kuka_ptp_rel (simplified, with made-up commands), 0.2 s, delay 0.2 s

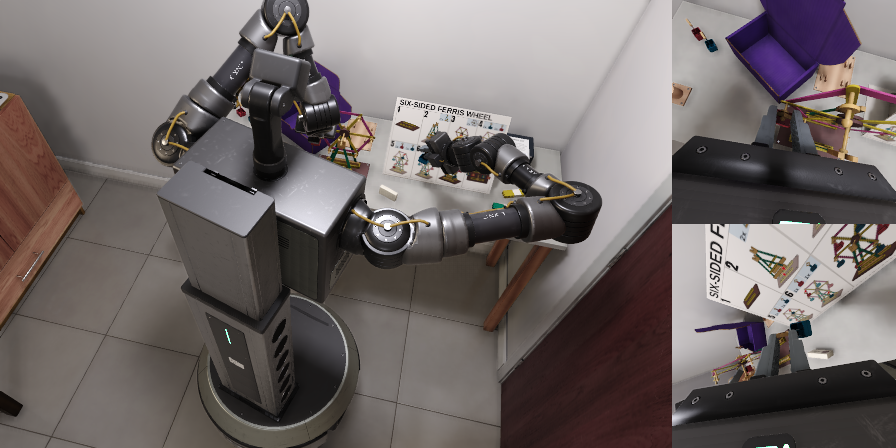R joints 104 59 -110 124 -31 -7 -12, 535 -200 173, 45 61 -66, -8 -70 -71, 14. L joints 129 -12 -125 132 -71 -6 65, 455 119 163, 55 30 -78, 37 -92 -10, 20. Torso joints 562. Base. Camera -501 -404 1174, 54 25 -80, 47 -88 5

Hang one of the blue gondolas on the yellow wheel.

R: PTP_REL {A1 -0.85, A2 -5.47, A3 0.47, A4 0.03, A5 1.04, A6 0.94, A7 -1.25}
R: GRIP(11.7)
L: PTP_REL {A1 -0.01, A2 -0.03, A3 -0.01, A4 0.04, A5 -0.01, A6 -0.03, A7 0.08}
L: GRIP(18.2)
